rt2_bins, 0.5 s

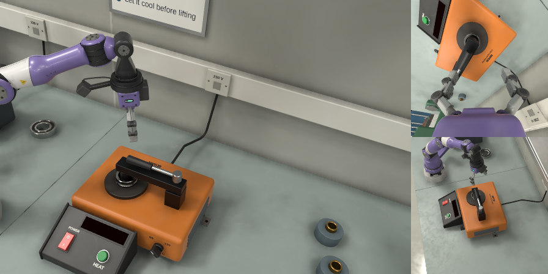R 395 -73 261, 7 -1 -100, 19 98 0, 82. Camera 228 -718 777, 39 68 -62, 91 -40 12

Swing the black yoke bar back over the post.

1 128 128 128 128 128 128 1
